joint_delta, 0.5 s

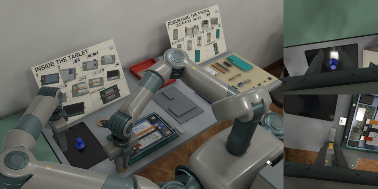R joints 107 -14 -97 101 -75 76 -69, 373 212 19, 0 0 -100, 2 -100 0, 24. L joints 124 54 -123 103 -73 82 -48, 581 373 70, -1 1 -100, 100 0 -1, 50. Torso joints 500. Camera -208 574 1022, 59 -46 -66, -59 -81 3

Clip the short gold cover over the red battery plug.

R497500497501497496501476
